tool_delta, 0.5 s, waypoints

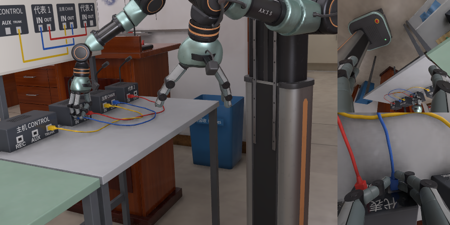R -356 373 1429, -12 99 -9, -47 -13 -87, 8, tips 0 -14 144, 12 9 146, -12 14 146. L 44 195 821, -13 93 34, -98 -7 -19, 126, tips 0 75 145, 12 -74 147, -12 -74 147. Base. Camera 1194, -1 26 97, 100 6 0

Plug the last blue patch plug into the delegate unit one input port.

R505502487500500500535t500480502i500523501m500518501 L500500500 B500500500
